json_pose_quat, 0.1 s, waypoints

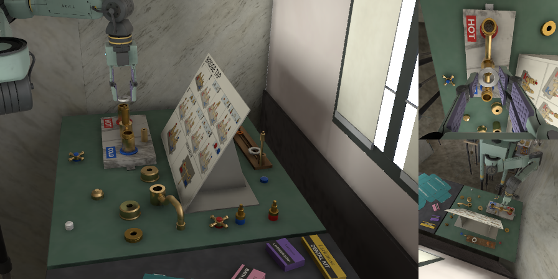R 510 205 920, 0 0 -100, 100 1 0, 37. Base. Camera 427 -1116 1456, 22 86 -46, 97 -24 2
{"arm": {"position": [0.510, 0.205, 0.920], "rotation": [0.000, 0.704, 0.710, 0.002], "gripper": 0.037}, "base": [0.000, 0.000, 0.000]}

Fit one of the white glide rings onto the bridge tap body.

{"arm": {"position": [0.509, 0.203, 0.910], "rotation": [0.000, 0.704, 0.710, -0.001], "gripper": 0.033}}
